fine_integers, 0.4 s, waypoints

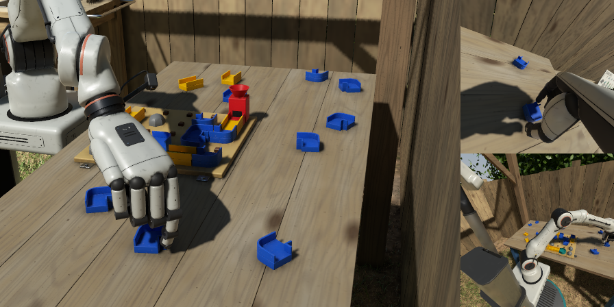R 612 -524 34, 0 0 -100, 83 -56 1, 39, tips 22 25 176, 21 109 178, 9 61 106, -14 57 94, -30 55 85. Base. Camera 971 -1284 545, -26 87 -42, 96 28 -1
61199,-52391,3410,27706,14682,29,3915,2160,2459,17630,2129,10865,17822,903,6144,10554,-1389,5682,9391,-3004,5517,8469,0,0,0

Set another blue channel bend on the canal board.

61189,-52421,3221,27702,14681,25,2998,2162,2988,17630,2132,10116,17824,903,6157,10492,-1395,5677,9376,-3002,5560,8435,-11,-25,-1
